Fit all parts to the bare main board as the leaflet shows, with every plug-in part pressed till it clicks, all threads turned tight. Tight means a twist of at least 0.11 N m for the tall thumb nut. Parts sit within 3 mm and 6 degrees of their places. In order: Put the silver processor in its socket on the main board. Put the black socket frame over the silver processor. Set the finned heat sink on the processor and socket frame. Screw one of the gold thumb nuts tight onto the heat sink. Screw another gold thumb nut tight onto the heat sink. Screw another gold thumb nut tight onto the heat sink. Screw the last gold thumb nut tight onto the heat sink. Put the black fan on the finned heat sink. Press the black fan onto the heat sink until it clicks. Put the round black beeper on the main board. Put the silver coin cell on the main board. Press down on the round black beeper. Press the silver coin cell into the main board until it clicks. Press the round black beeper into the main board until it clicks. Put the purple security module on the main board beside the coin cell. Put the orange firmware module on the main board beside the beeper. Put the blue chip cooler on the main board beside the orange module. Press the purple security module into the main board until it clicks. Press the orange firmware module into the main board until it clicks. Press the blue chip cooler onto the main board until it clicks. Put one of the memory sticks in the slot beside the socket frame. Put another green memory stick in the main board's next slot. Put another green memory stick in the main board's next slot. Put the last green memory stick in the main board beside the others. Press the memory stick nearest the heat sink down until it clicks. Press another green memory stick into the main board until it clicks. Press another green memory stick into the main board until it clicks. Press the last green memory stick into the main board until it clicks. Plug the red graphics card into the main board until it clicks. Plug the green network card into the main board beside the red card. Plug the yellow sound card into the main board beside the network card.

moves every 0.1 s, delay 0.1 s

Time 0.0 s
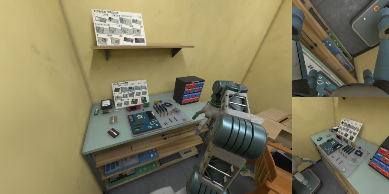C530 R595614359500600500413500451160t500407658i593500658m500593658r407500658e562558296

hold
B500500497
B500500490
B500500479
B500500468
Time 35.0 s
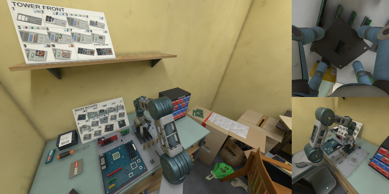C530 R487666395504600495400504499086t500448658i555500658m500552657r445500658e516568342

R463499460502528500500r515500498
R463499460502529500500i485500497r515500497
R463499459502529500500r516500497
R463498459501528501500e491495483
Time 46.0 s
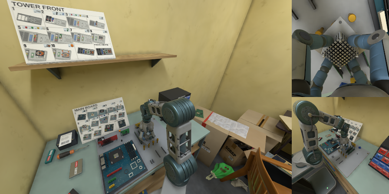C530 R499661379500600500426500567045t500468656i532500657m500532657r468500657e531560325

R449500474500509501500
R449500474500509501500
R449501474500509500500
R449501474500508500500
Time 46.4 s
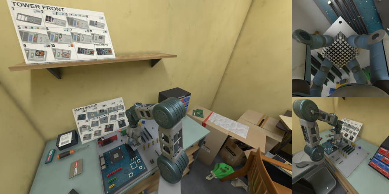C530 R478661368500600500435500576045t500468656i532500657m500532657r468500657e522559323

R449500474500508501500
R450500474500509501500
R454500476499508500500
R460501480499507500500e476505503
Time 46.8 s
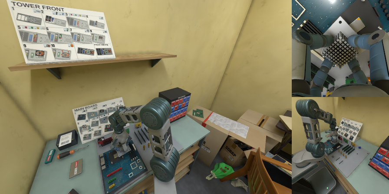C530 R454662356501600500447500585045t500468656i532500657m500532657r468500657e506560323

R475506487500504501500
R490511494500502501500
R497509499
hold
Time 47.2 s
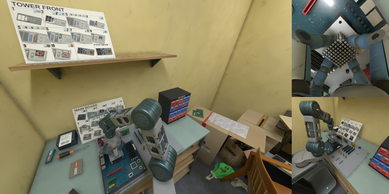C530 R447665352500600500450500587045t500468656i532500657m500532657r468500657e501562324

hold
hold
R501503499501500501500
R502506499t500531484r546500469
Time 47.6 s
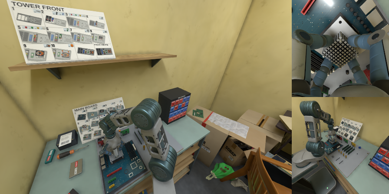C530 R447666352500600500450500587045t500468656i532500657m500532657r468500657e501562324

R502506499501500500500
R500506500
R500506499
R500507500
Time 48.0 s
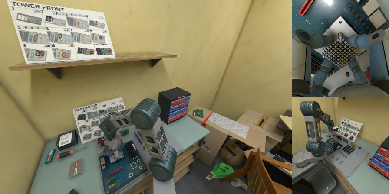C530 R447669352500600501450499587045t500468656i532500657m500532657r468500657e500562325

R500507500
R500509500
Rt500532483i453500468r547500468
R501507501t500533481i452500466m500453467
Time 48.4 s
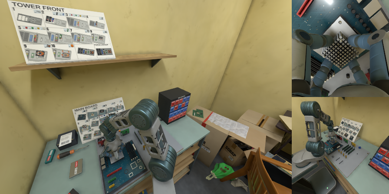C530 R447670352501600502450499587045t500468656i532500657m500532657r468500656e498562325

Rt500534480i450500464m500451465r548500466
Rr549500466
R502505501t500535480i449500462m500450463r550500465
R501496501t500535479r551500463
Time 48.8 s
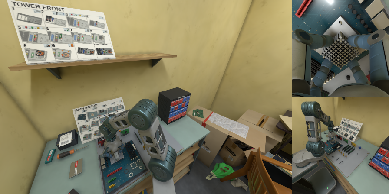C530 R447672352500600501450499587044t500468656i532500657m500532657r468500656e498563325

R501490500
R500487500
R500487500
R500492500
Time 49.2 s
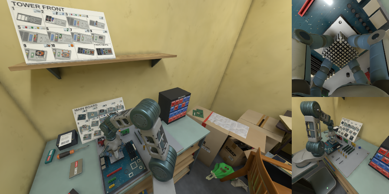C530 R447668352500600501450499587044t500469656i532500657m500532657r468500656e500562324

hold
hold
R500502500500500501500
R500505500499500502500
R500507500
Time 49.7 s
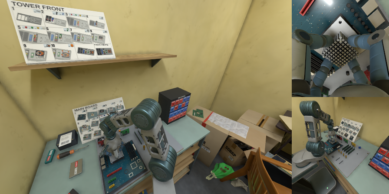C530 R447668352499600501450499587044t500469656i532500657m500532657r468500656e501562325

R500507500
R500508499
R500508500
R500505500
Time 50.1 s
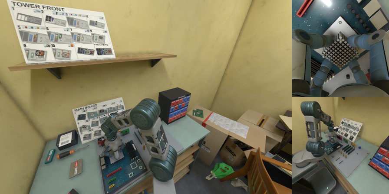C530 R447671352498600500450499587044t500469656i532500657m500532657r468500656e499562326

hold
hold
R500501500t500519492i471500486m500471486r530500486
Rt500499500i501500500m500499500r501500500
Rt500498500i502500500m500502500r498500500
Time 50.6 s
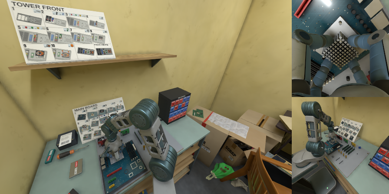C530 R447672352498600500450499587046t500468656i532500657m500533657r467500657e499562326

Rt500496500i504500500m500504500r496500500
R500501500
hold
Ri503500500m500502500
Rt500498500m500502500r498500500
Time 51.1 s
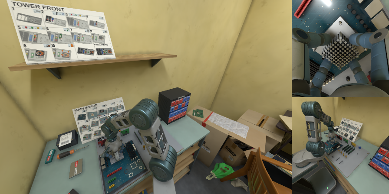C530 R447672352498600500450499587054t500464656i537500657m500537657r463500657e499563326

R500496500t500498501m500502500r498500501
R500489500t500498501i502500500m500502500r498500501
R500484500t500498501
R500481500r499500500
R500484500
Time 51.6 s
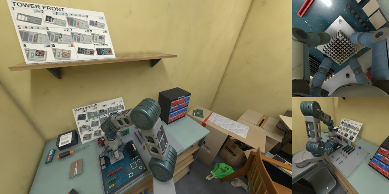C530 R447667352498600500450499587059t500461657i539500657m500539657r461500658e502561324

R500492500
hold
hold
hold
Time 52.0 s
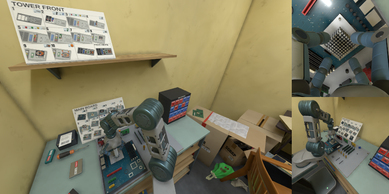C530 R447664352498600500450499587059t500461657i539500657m500539657r461500657e503561324

R503490501500498500500t500511500i489500500m500489500r512500500
R509482503500495500500t500512500
R524484507500490500500t500512500i489500500m500489500r512500500
R538492510500484499500t500501500i499500500m500499500r501500500
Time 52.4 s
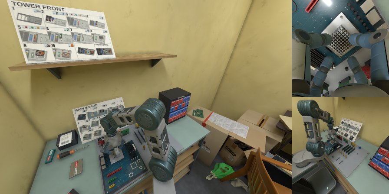C530 R450659353498600500446498584042t500470657i531500657m500531657r470500657e509560322

R547497513500479499500t500511495i484500493m500484493r516500493
R549500514500478499500t500504500i496500500m500496500r504500500
R550501514500478499500t500503501
R550501514501478499500i502500503m500502503
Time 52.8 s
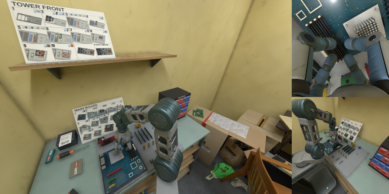C530 R469658358498600500424499564025t500478656i522500655m500522655r479500655e522558319

R549501515501477499500t500511495i483500492m500483492r517500492
R548501514500478499500t500501500i499500500m500499500r501500500
R542503512500481499500t500498500i502500501m500502501r497500501
R534505510500485499500t500494503
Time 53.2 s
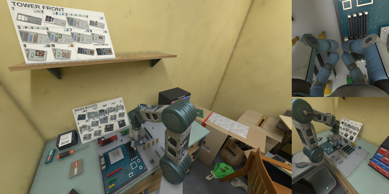C530 R490659364499600500407499537016t500481655i516500654m500516654r485500654e532558316

R519509506500491499500
R507512502i502500501m500502501r498500501
R501508500
hold
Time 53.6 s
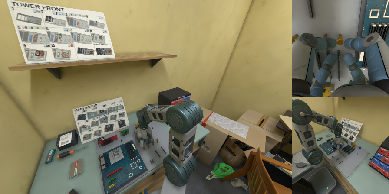C530 R497663366500600500404500526027t500477658i523500657m500523657r477500657e533558317

hold
hold
R499507500
R499514500500499500500
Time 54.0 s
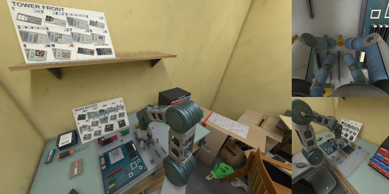C530 R497663366500600500404500526027t500477658i523500657m500523657r476500657e533558318

R499517500
R500516500
R500513500
R500510500
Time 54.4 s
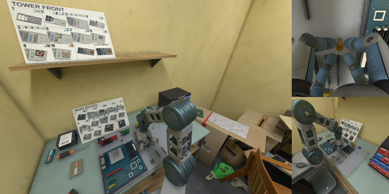C530 R497670366500600500403500526027t500477658i523500657m500523657r476500657e530559322

R500506500
hold
hold
Rt500506500i495500500m500495500r506500500
Rt500511500i489500500m500489500r512500500
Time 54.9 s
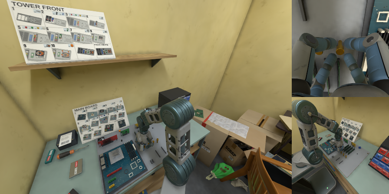C530 R497672366500600500403500526027t500477658i523500657m500523657r476500657e529559322

Rt500507500i493500500m500494500r507500500
Rt500508497i488500495m500488495r512500495
Rt500516490i476500485m500475484r524500484
Rt500525482i464500472m500463471r537500471
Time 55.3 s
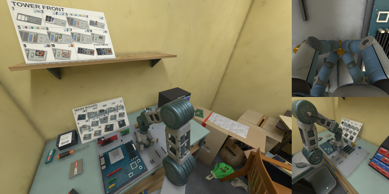C530 R497672366500600500403500526012t500485657i516500657m500516657r484500657e529559322

Rt500526482i463500471m500462470r538500470
Rt500525483r537500471
R500499500m500463471
R500495500t500522485i467500475m500465474r534500474
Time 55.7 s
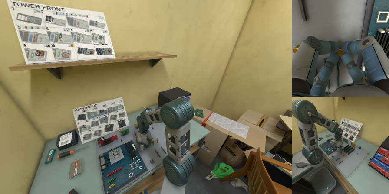C530 R497672366500600500403500526009t500486656i514500656m500515656r486500656e529559322

R500490500t500517489i474500482m500472481r527500481
R500483500t500516490i474500483m500473482r526500482
R498478499500499500500
R485482493500491500500t500517490
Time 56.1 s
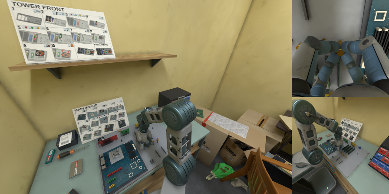C530 R497668366500600500403500526010t500486656i515500656m500515656r486500656e531559320

R471489486500483500500
R459493481500476499500t500519488i470500479m500469478r530500478
R453492479500472500500t500522486i467500476m500466475r534500475
R451491477500470500500t500517490i473500482m500472481r527500481
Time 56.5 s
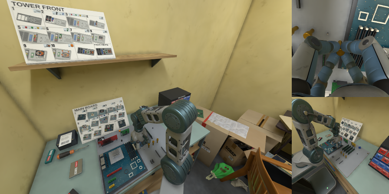C530 R484662360500600500400500499010t500486656i514500656m500515656r486500656e527558318

R451491477500471500500i474500483m500473482r526500482
R456492479499473500500
R462495482499477500500
R477503489500486500500
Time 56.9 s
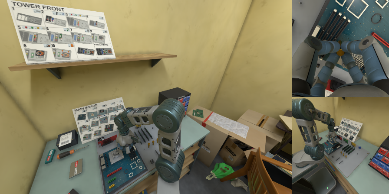C530 R464658351500600500409500458010t500486656i515500656m500515656r486500656e518559319

R489510495500494501500
R498509499
hold
R501500500500500500500
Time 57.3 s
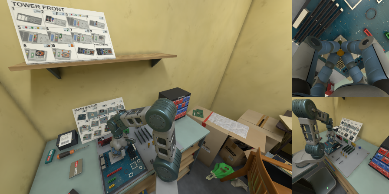C530 R460661349500600500413500450010t500486656i515500656m500515656r486500656e515559320

hold
R500500500
R500503500499500501500
R501506499499500502500
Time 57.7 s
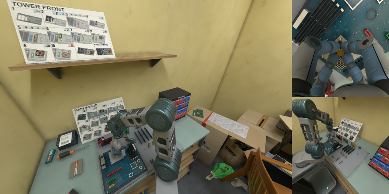C530 R460662349499600499413499450010t500486656i515500656m500515656r486500656e515559320

R501507499
R500507499
R499507500
R500506501
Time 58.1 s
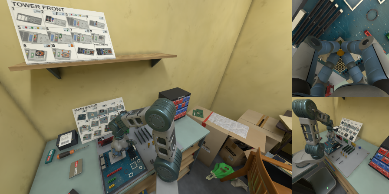C530 R460665348498600499413498450010t500486656i515500656m500515656r486500656e514559321

R501503500
R500501500
Rt500516491
Rt500519489i470500479m499469478r530500479
R500501500500503500500t500523485i465500473m499464472r535500473
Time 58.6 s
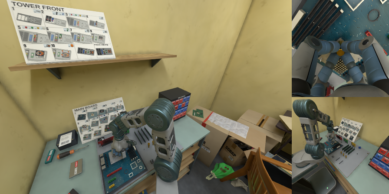C530 R460666349498600499413498450010t500486656i514500656m500515656r486500656e513559321

R500501500499522500500t500524484i464500471m499462470r537500471
R500501500499542499500e501502502
R500501500499551499500
R500500500500553499500
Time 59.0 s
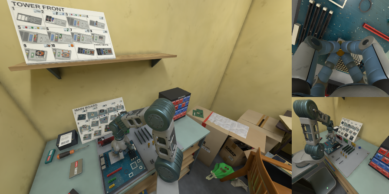C530 R460666349498600499400498497009t500486656i514500656m500515656r486500656e513560322

R500500500499554499500
R500500500499554499500
R500500500499554499500
R500500500500553499500
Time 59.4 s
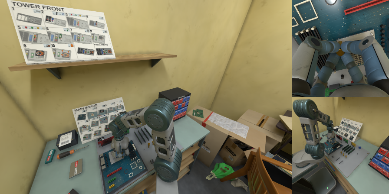C530 R460666348499600499428500569009t500486656i514500656m500515656r486500656e513559321

R500500500500553499500
R500500500499553500500
R500500500499553500500
R500500500499553499500
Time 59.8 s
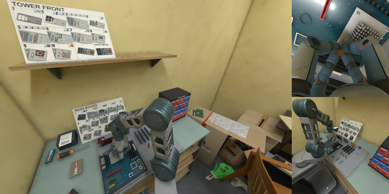C530 R460666348499600500487500599009t500486656i514500656m500515656r486500656e512559320

R500500500500554499500
R500500500500554500500
R500500500500553500500
R500500500499553500500e500500501
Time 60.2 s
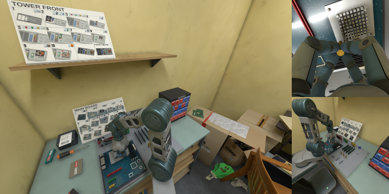C530 R460666348500600500568500573009t500486656i514500656m500514656r486500656e511558319

R500500500500553500500
R501500500500553500500
R500500500500554500500
R500500500500550500500
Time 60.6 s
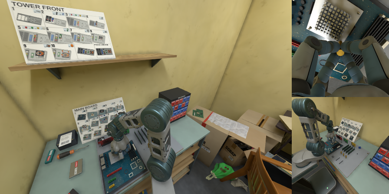C530 R460666348500600500600500503009t500486656i514500656m500515656r486500656e510558319

R501500500500532500500t500523485i464499472m499463470r537499471
hold
Rt500521487i467499475m499465473r534499474
Rt500517491i472499481m499471480r528499481
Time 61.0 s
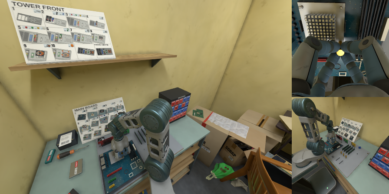C530 R460666348500600500597500475010t500486656i514500656m500514656r486500656e510558318

R500500500500500500500t500514492i477499485m499476484r524499485
Rt500505498i492500496m500491496r509500496
Rt500499500i501500500m500501500r499500500
Rt500497500i503500500m500503500r497500500
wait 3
Rt500499500
R500500500
R500499500t500498500
R500497500500496500500
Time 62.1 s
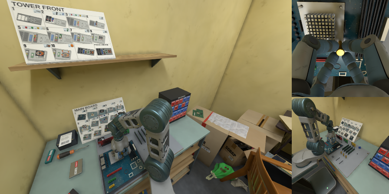C530 R460666348500600500597500475017t500482656i518500656m500518656r482500656e510558318

R500497500500476500500
R500498500500453500500t500499501i502500501m500502501r498500501
R500498500500442500500t500499501r497500501
R500498500500440500500t500499501i502500501
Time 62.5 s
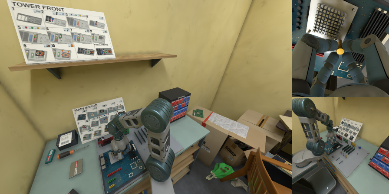C530 R460665348500600500595500531019t500480657i519500657m500519657r481500657e511558319

R500499500500440500500t500499501i502500501m500502501
R500500500500439500500
R500500500500439500500t500499500r499500500
R500499500500440500500t500499500i501500500m500501500
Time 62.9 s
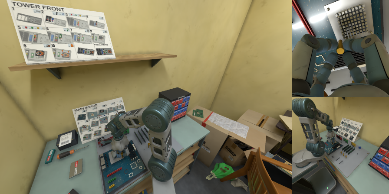C530 R460664348500600500536500593022t500479657i520500657m500520657r480500657e512558319

R500499500500440500500i501500500m500501500
R500500500500439500500
R500500500500439500500
R500500500500440500500
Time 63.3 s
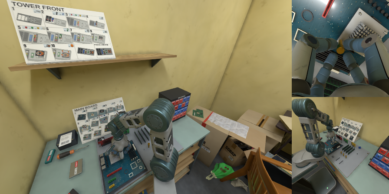C530 R460664348500600500450500587023t500479657i521500657m500521657r479500657e513559320

R500500500500440499500
R500500500500440499500
R500500500500439500500
R500500500500439500500
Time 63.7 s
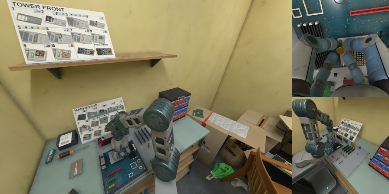C530 R460664348500600500401500517023t500479657i521500657m500521657r479500657e513559320

R500500500500440500500
R500500500500440500500
R500500500500440500500
R500500500500440500500
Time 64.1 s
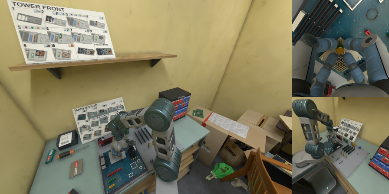C530 R460664348500600500425500434023t500479657i521500657m500521657r479500657e513559321

R500500500500439500500
R500500500500439500500
R500500500500440500500
R500500500500440500500
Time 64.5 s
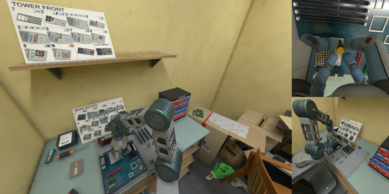C530 R460664348500600500503500400023t500479657i521500657m500521657r479500657e513560321

R500502500500439500500e502504502
R500503500500443500500
R501503499500464500500
hold
